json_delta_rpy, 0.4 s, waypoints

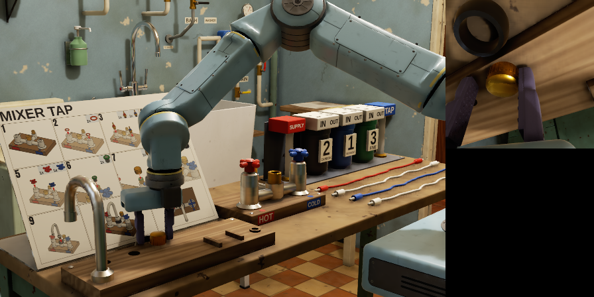R 511 347 18, 0 -1 -100, -36 -93 1, 42. Base. Camera -324 1041 399, 69 -69 -20, -71 -71 0

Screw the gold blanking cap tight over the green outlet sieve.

{"arm": {"position": {"x": -0.1, "y": 0.4, "z": -2.3}, "rotation": {"roll": 0.4, "pitch": -0.5, "yaw": 0.0}}, "base": {"forward": -0.1, "left": 0.2, "turn_left": 0.0}}
